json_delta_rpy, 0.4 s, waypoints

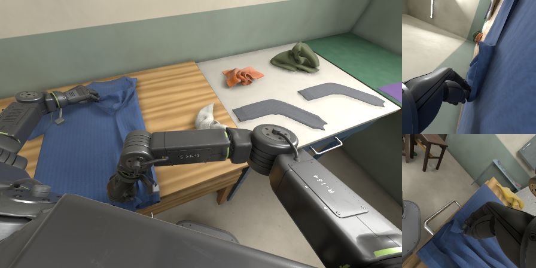R 185 246 160, 5 -5 -100, -67 74 -7, 0, tips 10 37 104, 19 44 106, 3 47 106, -11 43 103, -24 44 92. L 514 601 160, 60 2 -80, -59 69 -42, 0, tips 10 -49 100, 17 -40 104, 2 -44 106, -11 -43 103, -24 -44 93. Base. Head 14 54. Camera 123 22 639, 56 14 -82, 25 -97 0

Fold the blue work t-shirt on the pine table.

{"right": {"position": {"x": 0.1, "y": 0.0, "z": -0.1}, "grip": 0.41, "thumb": {"thumb_x": 2.4, "thumb_y": -20.4, "thumb_z": 0.2}, "index": {"index_x": -1.4, "index_y": 17.2, "index_z": -1.0}, "middle": {"middle_x": 1.1, "middle_y": 14.5, "middle_z": -0.4}, "ring": {"ring_x": 0.4, "ring_y": 18.2, "ring_z": -0.6}, "little": {"little_x": 0.1, "little_y": 18.0, "little_z": -0.4}}, "left": {"position": {"x": 0.0, "y": 0.1, "z": 0.1}, "grip": 0.47, "thumb": {"thumb_x": 3.7, "thumb_y": 40.7, "thumb_z": 3.1}, "index": {"index_x": 0.3, "index_y": -25.7, "index_z": 0.2}, "middle": {"middle_x": 1.6, "middle_y": -16.9, "middle_z": -0.8}, "ring": {"ring_x": 0.0, "ring_y": -17.0, "ring_z": -1.0}, "little": {"little_x": 1.0, "little_y": -18.5, "little_z": -1.3}}, "base": {"forward": 0.1, "left": 0.0, "turn_left": 0.0}}
